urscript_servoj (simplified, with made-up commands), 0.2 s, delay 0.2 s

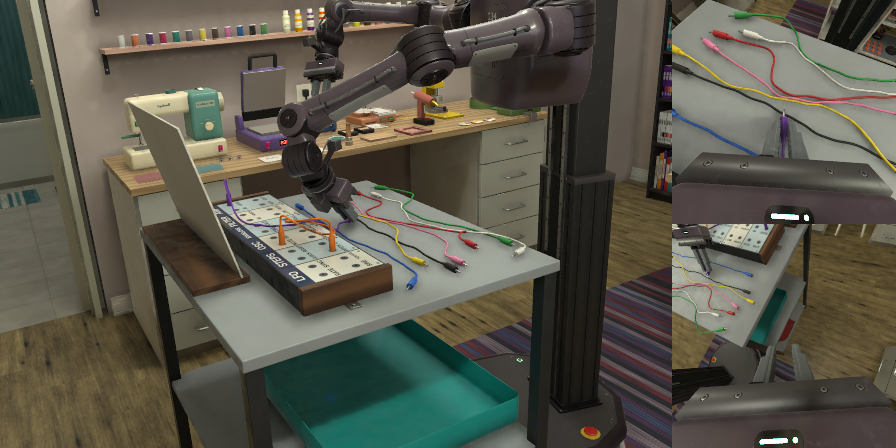R joints 73 95 -65 99 -73 28 -122, 453 -432 206, 32 45 -83, 70 -71 -11, 22. L joints 86 5 -127 42 -75 62 159, 501 70 24, -52 -36 -77, -57 82 0, 10. Torso joints 785. Base. Camera 817 1404 491, -20 -92 -33, -97 23 -6
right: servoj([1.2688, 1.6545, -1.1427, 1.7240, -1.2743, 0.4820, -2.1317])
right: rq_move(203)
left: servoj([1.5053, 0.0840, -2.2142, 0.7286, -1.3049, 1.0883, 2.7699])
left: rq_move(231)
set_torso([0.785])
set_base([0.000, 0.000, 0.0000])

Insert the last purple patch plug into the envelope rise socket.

right: servoj([1.2562, 1.6559, -1.1215, 1.7244, -1.2820, 0.4848, -2.1311])
left: servoj([1.6557, 0.3644, -1.9559, 1.1834, -1.2524, 0.6412, 2.9539])
left: rq_move(255)
set_torso([0.782])
set_base([0.000, 0.000, 0.0001])
